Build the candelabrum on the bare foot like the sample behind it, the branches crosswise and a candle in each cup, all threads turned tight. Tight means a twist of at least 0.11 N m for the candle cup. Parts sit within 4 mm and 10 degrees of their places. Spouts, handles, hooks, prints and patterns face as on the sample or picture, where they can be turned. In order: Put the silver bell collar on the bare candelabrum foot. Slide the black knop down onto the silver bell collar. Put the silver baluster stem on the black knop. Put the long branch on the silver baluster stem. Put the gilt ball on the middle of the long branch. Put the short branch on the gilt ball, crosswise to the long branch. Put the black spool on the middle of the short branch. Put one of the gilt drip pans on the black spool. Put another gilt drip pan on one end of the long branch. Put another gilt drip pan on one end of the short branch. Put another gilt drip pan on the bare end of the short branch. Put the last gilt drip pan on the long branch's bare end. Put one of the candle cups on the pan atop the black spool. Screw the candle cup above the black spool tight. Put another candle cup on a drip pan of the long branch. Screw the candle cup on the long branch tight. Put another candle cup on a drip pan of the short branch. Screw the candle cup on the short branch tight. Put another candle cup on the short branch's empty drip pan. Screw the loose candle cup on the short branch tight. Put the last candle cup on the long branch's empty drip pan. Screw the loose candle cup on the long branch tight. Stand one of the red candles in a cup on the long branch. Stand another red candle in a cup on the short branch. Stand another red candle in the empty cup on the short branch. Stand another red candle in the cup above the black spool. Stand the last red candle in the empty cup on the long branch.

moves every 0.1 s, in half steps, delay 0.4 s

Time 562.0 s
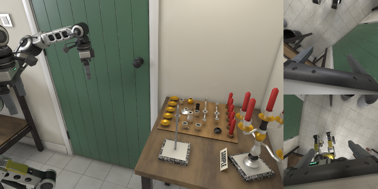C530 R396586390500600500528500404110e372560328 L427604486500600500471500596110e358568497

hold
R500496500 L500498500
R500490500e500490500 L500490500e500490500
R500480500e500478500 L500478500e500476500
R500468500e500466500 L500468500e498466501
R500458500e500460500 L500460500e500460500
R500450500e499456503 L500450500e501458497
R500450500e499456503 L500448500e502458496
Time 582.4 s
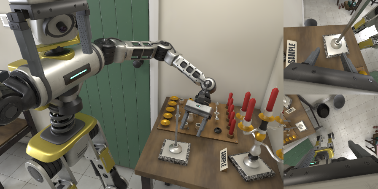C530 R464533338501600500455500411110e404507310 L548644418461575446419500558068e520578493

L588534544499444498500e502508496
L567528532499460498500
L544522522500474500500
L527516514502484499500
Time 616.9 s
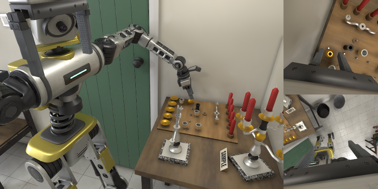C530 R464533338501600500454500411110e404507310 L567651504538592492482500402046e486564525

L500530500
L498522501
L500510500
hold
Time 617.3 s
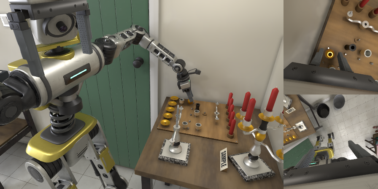C530 R464533338501600500454500411110e404507310 L567656504538592492482499402046e488565524

hold
L500500500502500499481
hold
L500500500500500500500
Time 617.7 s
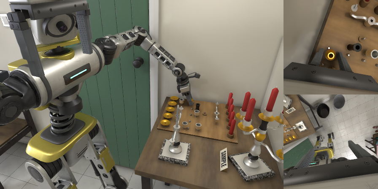C530 R464533338501600500455500411110e404507310 L567661504538592492482500402046e491566523

hold
hold
L500500500500500500494
hold
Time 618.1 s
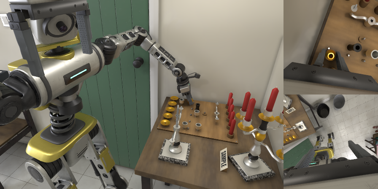C530 R464533338501600500455500411110e404507310 L567661504539592493482500402033e491566523

hold
L498486497500502500500
L497472488500506500500
L491458466500514500500
L481448443500524500500
L477434420500534500500
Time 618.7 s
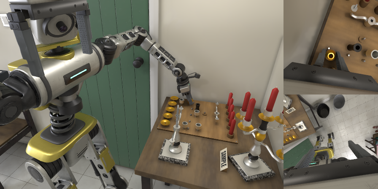C530 R464533338501600500454500411110e404507310 L567661503538592493481500402032e490566523

L473428406500542500500
L471426400500546500500
L472428397498550501500e499508503
L471430396498552501500
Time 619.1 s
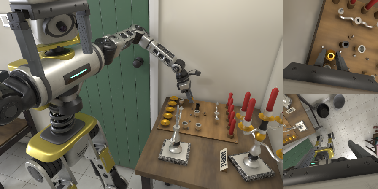C530 R464533338501600500454500411110e404507310 L565653497538592489471500404032e487564525

L472430393498552501500
L472434393501552502500
L472434393500552500500
L473436392500552500500
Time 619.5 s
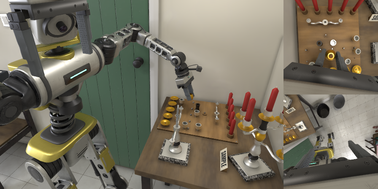C530 R464533338501600500454500411110e404507310 L558635473531592476438500422032e485564525

L474438394498552501500
L473440392498550501500
L473442392500548500500
L475444398500544500500
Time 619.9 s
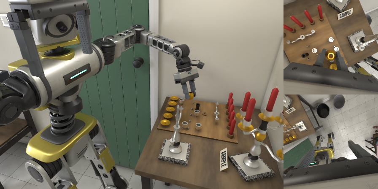C530 R464533338501600500455500411110e404507310 L552621450519592466413501451032e494565521

L477448406500536500500e566492436
L483458426500526500500e551490445
L487470449500518500500e533492458
L490482469498510501500e520496476
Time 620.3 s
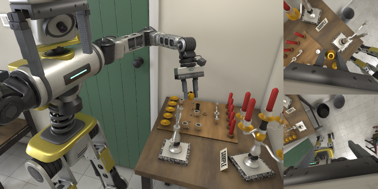C530 R464533338501600500455500411110e404507310 L546610430507592462402500482032e506567512

L494488483e508496486
L498494492e503496493
hold
hold
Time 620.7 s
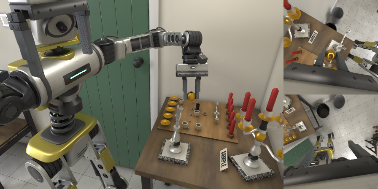C530 R464533338501600500454500411110e404507310 L542601414499592462400500504032e517565500

hold
hold
L488500496
L473502491
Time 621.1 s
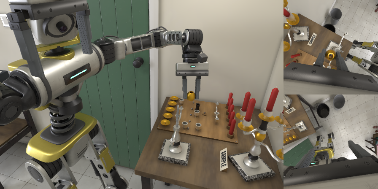C530 R464533338501600500454500411110e404507310 L541599411498592461400500505032e518565499

L458504486
L451506485
L458506489
L470508490
L485516495
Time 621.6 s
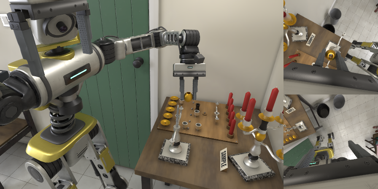C530 R464533338501600500455500411110e404507310 L538599410498592461400500505032e518565499

L494524499
L500524500
L500522500
L501514502
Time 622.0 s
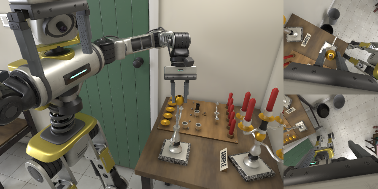C530 R464533338501600500455500411110e404507310 L530601407498592461400500505032e518565498

hold
hold
hold
L500514500
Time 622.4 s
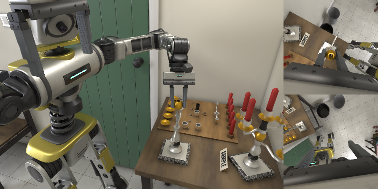C530 R464533338501600500455500411110e404507310 L529606407498592461400500505032e518567499

L500530500
L500550500
L500562500
L500562500
L500556500
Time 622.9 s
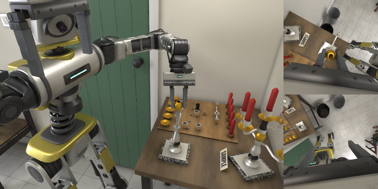C530 R464533338501600500455500411110e404507310 L530607407498592461400500505032e518567499

L500542500
L500528500
L500518500
L500516500500500500513
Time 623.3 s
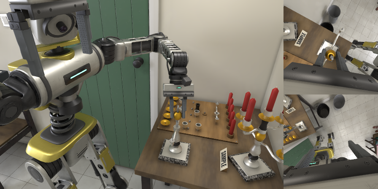C530 R464533338501600500455500411110e404507310 L530619407498592461400500505032e517571500

L500510500
hold
hold
hold
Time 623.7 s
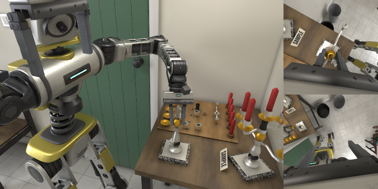C530 R464533338501600500454500411110e404507310 L530626407498592461400500505032e517573500

hold
L501480509
L502460518
L505444527
L510442536
L529452550503498501500
